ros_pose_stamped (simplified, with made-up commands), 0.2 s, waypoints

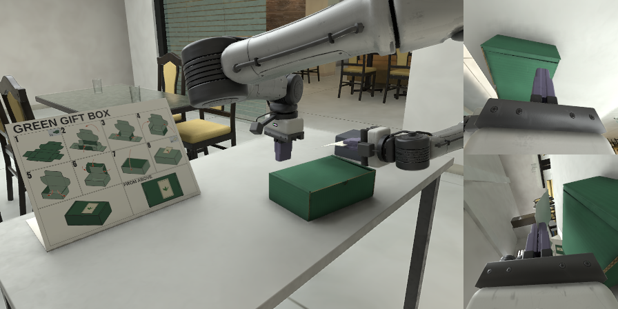R 464 -8 148, 99 11 -12, -12 -2 -99, 0. L 506 186 138, 0 0 -100, 100 8 0, 0. Base. Camera -226 707 458, 84 -43 -33, -46 -89 -3
right_pose: {position: {x: 0.4639, y: -0.0080, z: 0.1482}, orientation: {x: -0.560, y: 0.498, z: -0.441, w: 0.494}}
right_gripper: {position: 0.0001}
left_pose: {position: {x: 0.5057, y: 0.1856, z: 0.1384}, orientation: {x: 0.677, y: 0.736, z: 0.000, w: 0.002}}
left_gripper: {position: 0.0000}
base: {forward: 0.0000, left: 0.0000, turn_left: 0.000}

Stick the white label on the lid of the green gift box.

right_pose: {position: {x: 0.4419, y: 0.0364, z: 0.1473}, orientation: {x: -0.560, y: 0.499, z: -0.441, w: 0.493}}
right_gripper: {position: 0.0004}
left_pose: {position: {x: 0.5059, y: 0.1857, z: 0.1383}, orientation: {x: 0.678, y: 0.735, z: 0.001, w: 0.000}}
base: {forward: 0.0001, left: -0.0004, turn_left: 0.000}
